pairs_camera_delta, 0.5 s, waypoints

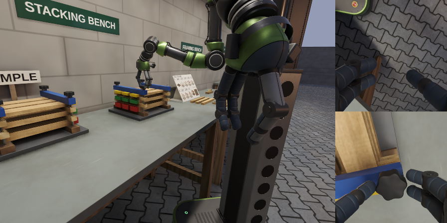R -143 -155 1040, -3 96 27, 73 20 -66, 38, tips 0 -28 145, 12 27 147, -12 27 147. L 116 24 276, -4 96 28, 26 28 -92, 37, tips 0 28 145, 12 -26 146, -12 -27 147. Base. Camera 354, 4 -96 -28

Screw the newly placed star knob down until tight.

R: position x=-1 y=+0 z=+0 rotation rx=+1.0 ry=-12.4 rz=-3.0 grip=-23 thumb thumb_x=+0 thumb_y=+15 thumb_z=-4 index index_x=+0 index_y=-13 index_z=-3 middle middle_x=+0 middle_y=-13 middle_z=-3 | L: position x=+0 y=+0 z=+0 grip=+1 thumb thumb_x=+0 thumb_y=+0 thumb_z=+0 index index_x=+0 index_y=+1 index_z=+0 middle middle_x=+0 middle_y=+0 middle_z=+0 | base forward=+0 left=+0 turn_left=+0.0
